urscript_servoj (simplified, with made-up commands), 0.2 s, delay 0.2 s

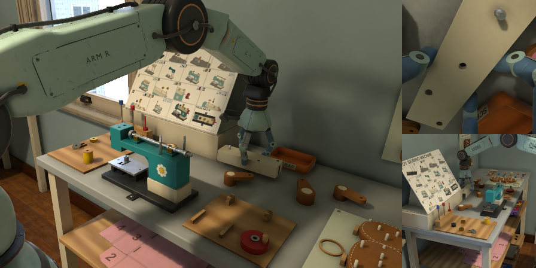R joints 6 60 48 1 63 -10, 658 -73 39, 1 0 -100, 100 6 1, 57, tips 0 -44 147, 27 18 145, -27 18 145. Torso joints 271. Base. Camera -125 -429 435, 76 53 -37, 58 -81 5
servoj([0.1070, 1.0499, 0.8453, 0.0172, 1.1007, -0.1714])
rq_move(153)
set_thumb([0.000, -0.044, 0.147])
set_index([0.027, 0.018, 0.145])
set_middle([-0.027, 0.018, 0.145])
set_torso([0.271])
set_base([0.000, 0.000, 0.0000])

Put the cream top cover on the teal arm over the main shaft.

servoj([0.1070, 1.0462, 0.8433, 0.0170, 1.1084, -0.1711])
rq_move(186)
set_thumb([0.000, -0.021, 0.141])
set_index([0.014, 0.008, 0.140])
set_middle([-0.014, 0.008, 0.140])
